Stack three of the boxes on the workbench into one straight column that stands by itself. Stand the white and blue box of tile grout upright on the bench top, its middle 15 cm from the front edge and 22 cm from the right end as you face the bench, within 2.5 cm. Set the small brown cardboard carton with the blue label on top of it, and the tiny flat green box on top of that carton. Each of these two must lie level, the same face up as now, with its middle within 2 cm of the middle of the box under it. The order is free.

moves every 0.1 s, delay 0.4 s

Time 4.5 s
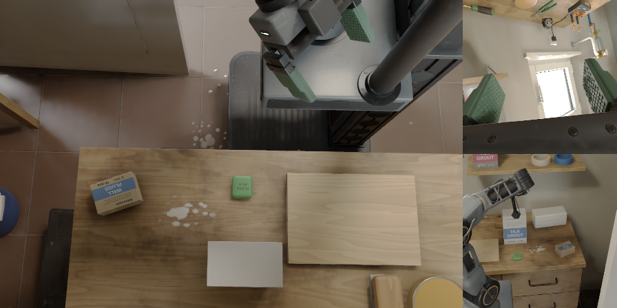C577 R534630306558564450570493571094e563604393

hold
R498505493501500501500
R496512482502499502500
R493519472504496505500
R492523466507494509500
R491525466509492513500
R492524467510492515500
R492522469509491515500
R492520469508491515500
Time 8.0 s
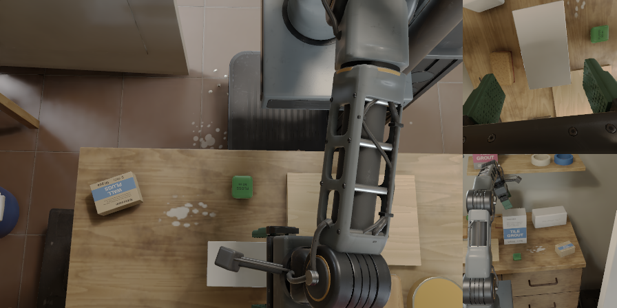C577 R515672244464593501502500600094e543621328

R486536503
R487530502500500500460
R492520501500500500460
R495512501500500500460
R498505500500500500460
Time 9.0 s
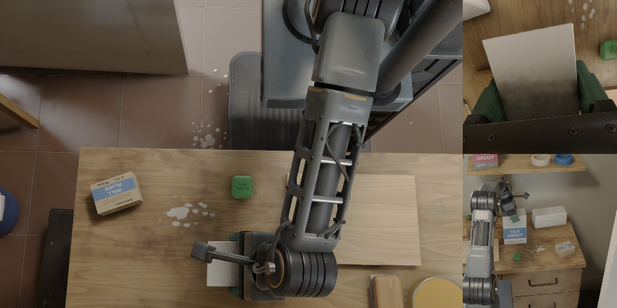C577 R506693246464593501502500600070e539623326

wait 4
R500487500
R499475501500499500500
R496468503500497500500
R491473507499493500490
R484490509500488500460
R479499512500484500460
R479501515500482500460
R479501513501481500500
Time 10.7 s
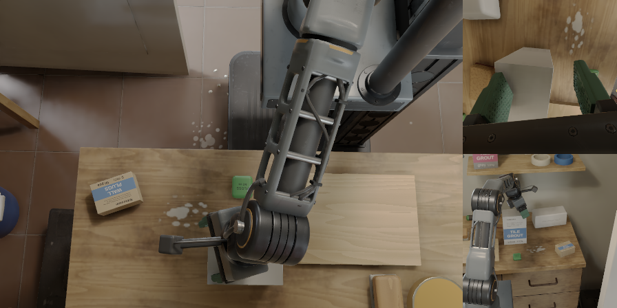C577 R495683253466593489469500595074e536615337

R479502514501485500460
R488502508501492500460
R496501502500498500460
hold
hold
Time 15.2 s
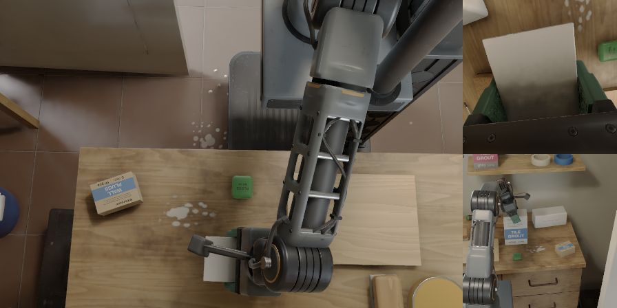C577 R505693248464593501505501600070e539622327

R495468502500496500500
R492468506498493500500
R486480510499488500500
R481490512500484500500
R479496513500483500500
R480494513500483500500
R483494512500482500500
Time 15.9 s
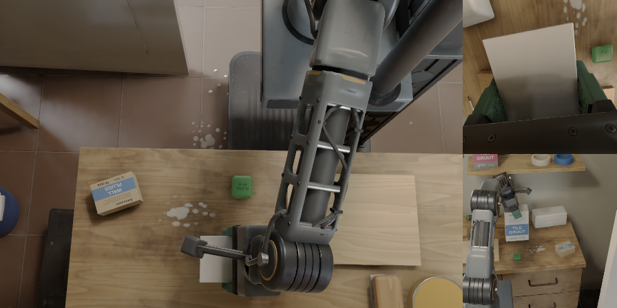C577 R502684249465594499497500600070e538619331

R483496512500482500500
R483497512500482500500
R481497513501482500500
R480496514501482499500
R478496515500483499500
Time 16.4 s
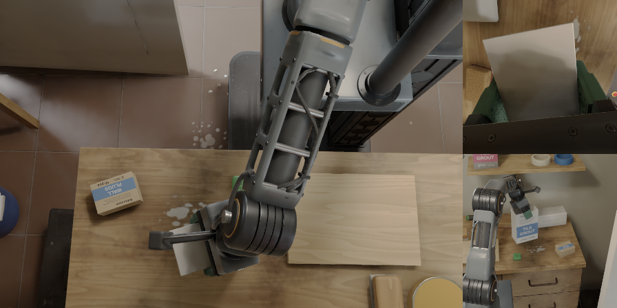C577 R492683255467593487465501594070e535614339

R481499514500486500500
R486503511501491501500
R493507506501495500500
R498507503
R501502502
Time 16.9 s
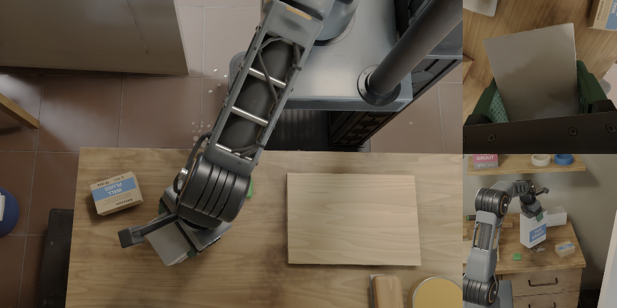C577 R481684261473594477437501578070e531612345

R502497502
hold
hold
hold
hold
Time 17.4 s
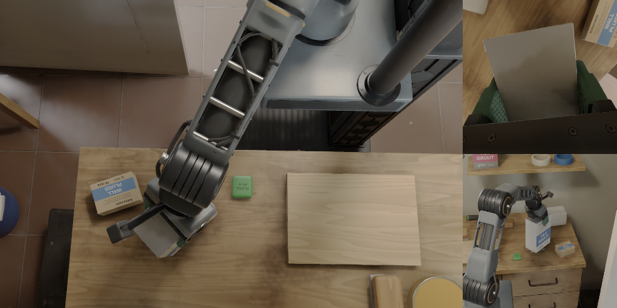C577 R478689264474594476432500574070e530612344

hold
hold
R502494502
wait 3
R500499501
R501503501499500500500
R501506502
R501505502
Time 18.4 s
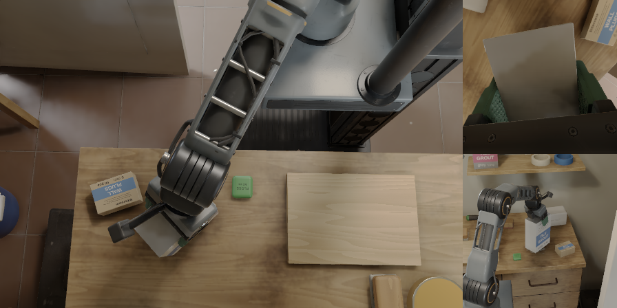C577 R478689264474594476432500574070e530612345

R501502502
R501500502
hold
hold
R500499500501500500500
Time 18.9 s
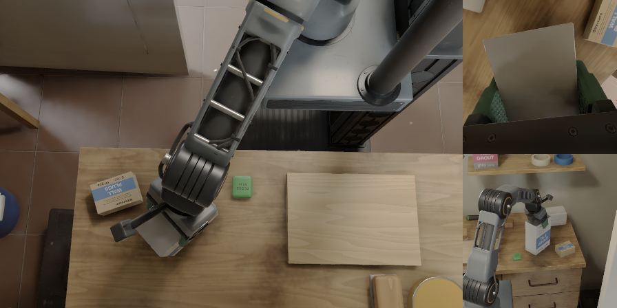C577 R478693264474593475432501574070e529613344

hold
hold
R500504500501500500524
hold
hold
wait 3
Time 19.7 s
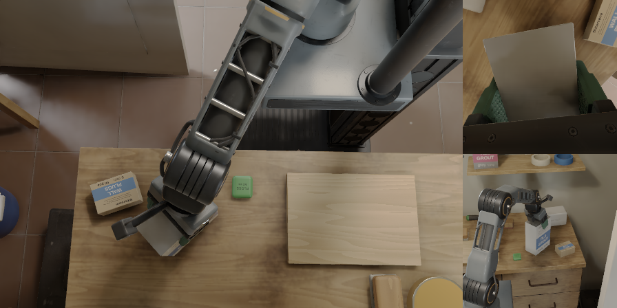C577 R478693264474593474432501574075e530613344

hold
hold
hold
hold
hold
R499501500
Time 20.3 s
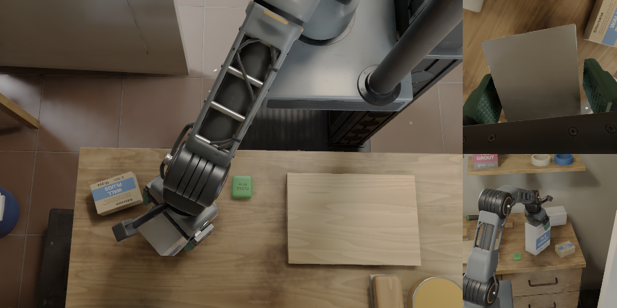C577 R478694264474593475432501574094e529613343

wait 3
R500487500
R500474500
R497466502500501500500
R492467505500501500492
R480474512500503500500
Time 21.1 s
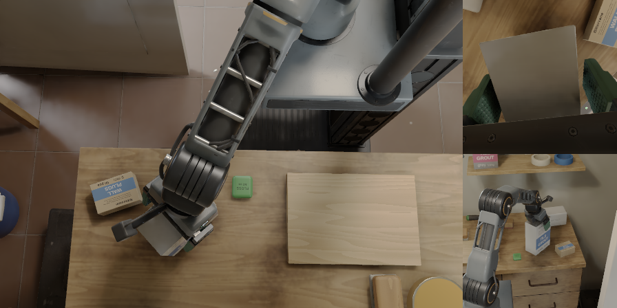C577 R478694264474593476432500574094e529613344

R468483519500506500500
R458490524500508500500
R455496525500509500500
R457505524500511500500
R461516520500512501500
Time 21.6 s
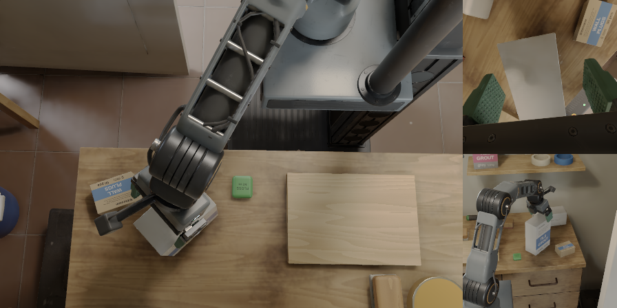C577 R472679267473593476435501576094e529611348

R468531513501511501500
R473542506501510500500
R478548501500510500500
R481549497500509501500
R486547494500508501500
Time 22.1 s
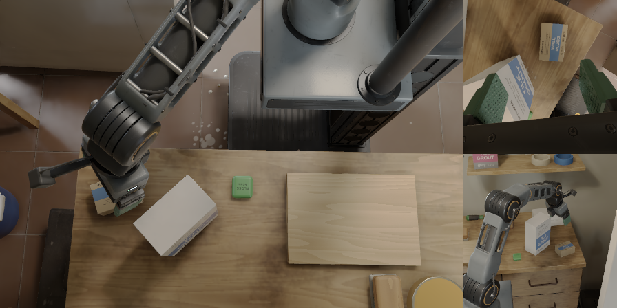C577 R451681279469593481450501586086e520614348

R489543491500507501500
R494533492500505501500
R499521495
R501509498499501500500
hold
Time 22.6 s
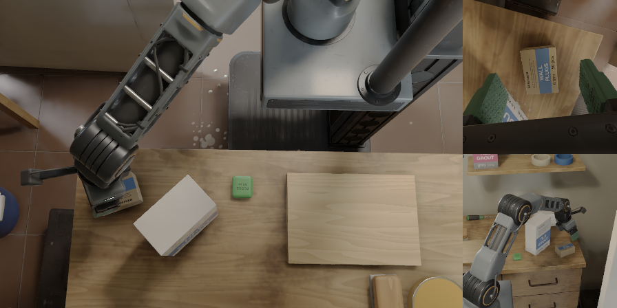C577 R440706278467593487465500593086e510626339

hold
R500500500
R500502500
R501510501
R501519502501500500500
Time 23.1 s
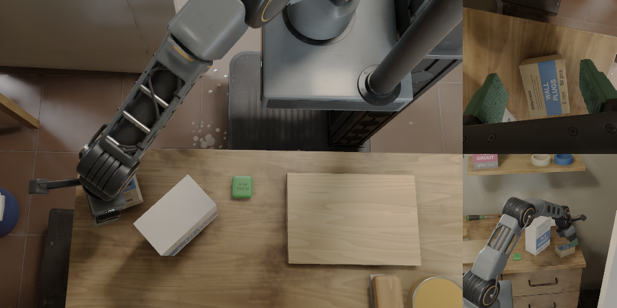C577 R439714276466593488468500595086e509628336

R502526502
R503526501500500500465
R503520501
R501511501
R500505501
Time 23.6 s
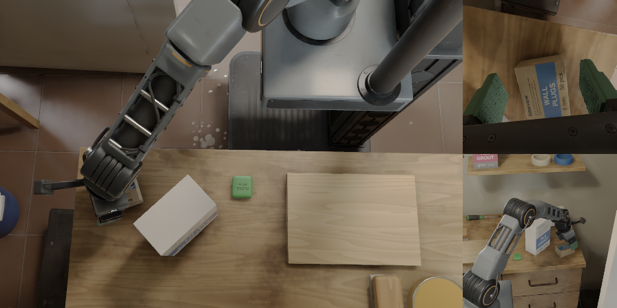C577 R440721277466593489468500595086e507631335

hold
R500500500
hold
hold
hold
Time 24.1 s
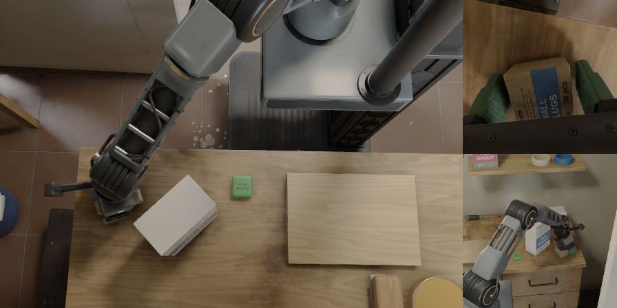C577 R440727277466593489468500595069e506633334

R500486500
R500471501
R502456504500496501490
R505450508500492500500
R510446507500491500500
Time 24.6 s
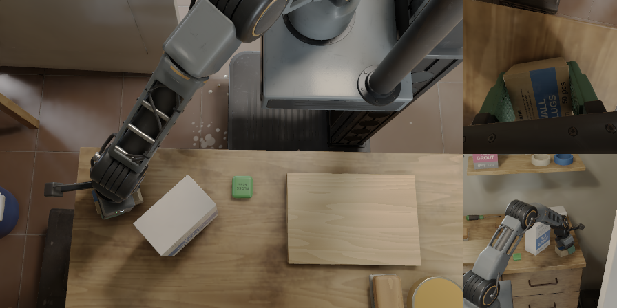C577 R440725277466593489468500595059e506632334

R514445503500491500500
R518446498501492500500
R521447495501492499500
R525451490500491499500
R530457485500490500500
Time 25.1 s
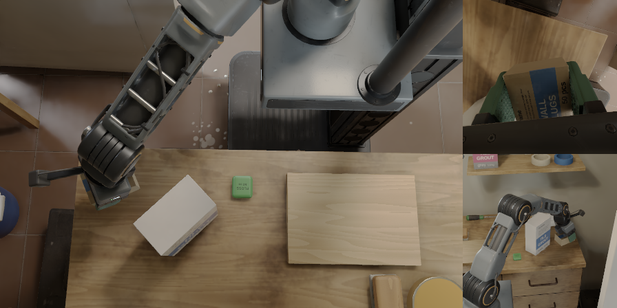C577 R444699280467593484457500590058e515619343

R537471478500489500500
R542484473500489500500
R542497471500490500500
R538503473500491499500
R527507481500494499500
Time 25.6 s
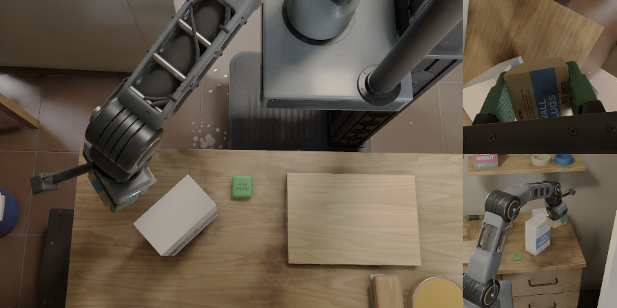C577 R459676273470593479442499582058e525612348

R516507489
R507505496500499500500
hold
hold
hold
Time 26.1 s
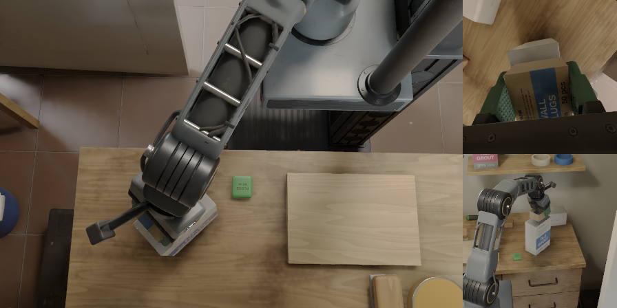C577 R475677262473593476432500574058e530612345

R499503500
R499506501
R499509501
R500508501
R500506500
R499504500500500499500
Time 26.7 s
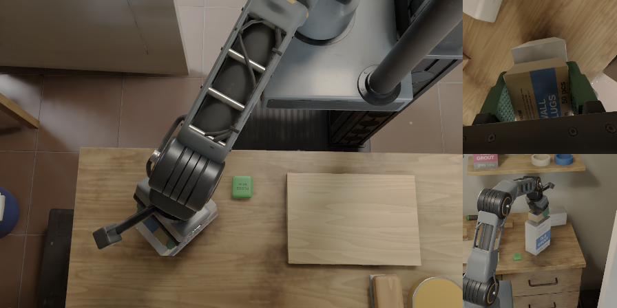C577 R475679262473593476432499573058e530612345

hold
hold
R500502501500500500525
R500503501
hold
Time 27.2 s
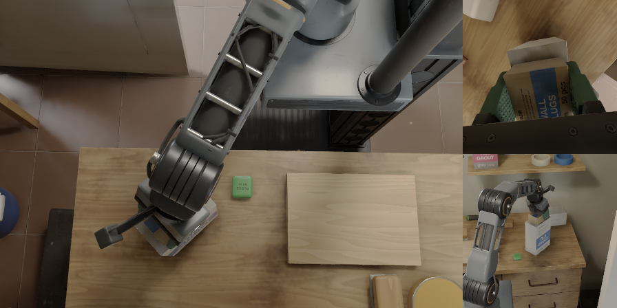C577 R475682262474593476432500573058e529613344

hold
hold
hold
hold
hold
R500486500
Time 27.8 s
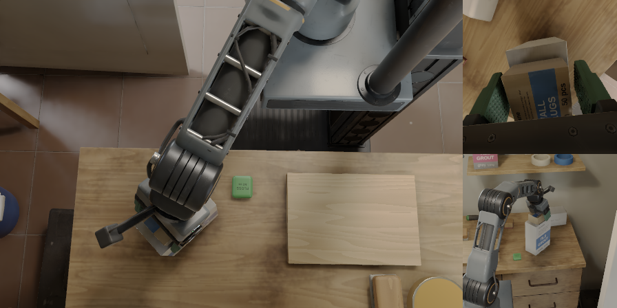C577 R475682262474593476432500573083e529613344

R500473501
R504467504500498500500
R510471510500495500486
R518480522500490499500
R525491535501485499500
R527507542501482499500
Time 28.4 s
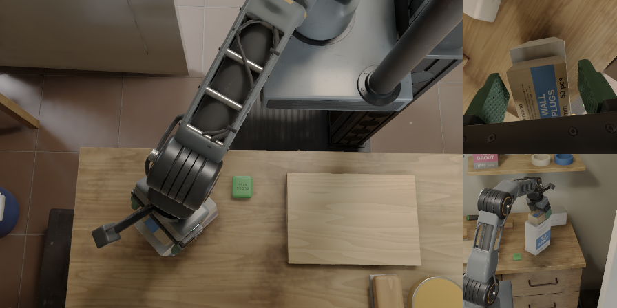C577 R476675262474593475432500573083e531611346

R527520543502481499500
R524533538502481499500
R522540531501482499500
R522547523501483499500
R523549516502484499500
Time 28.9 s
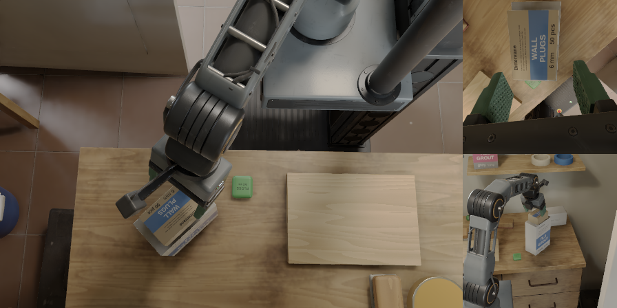C577 R487671277481594471417500555069e540604363

R524551509502484499500
R524551503501484499500
R523549500501484499500
R521544497501485500500
R515534496501489500500
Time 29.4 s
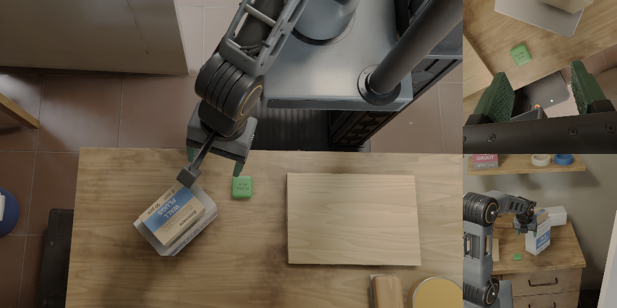C577 R498694290491595469404500527069e541603366

R509522496500494500500
R503510498
hold
hold
hold
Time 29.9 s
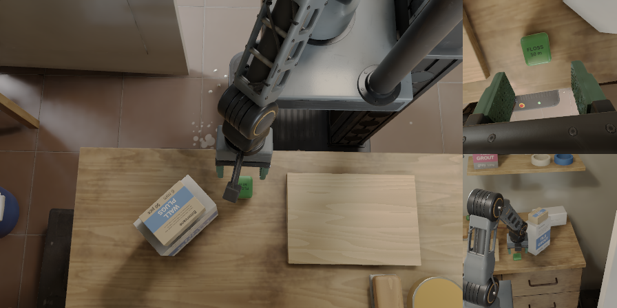C577 R508716289499595469400500503069e536607354

R500508494500501499500
R499517489500502499500
R499522485
R499521485500501500465
R500516489
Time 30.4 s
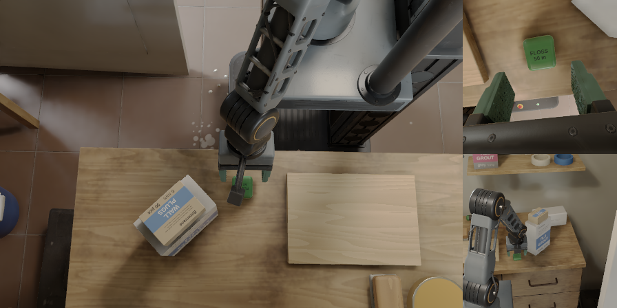C577 R509718288499595469400500503069e535608352

R500509494
R500503497
hold
hold
hold
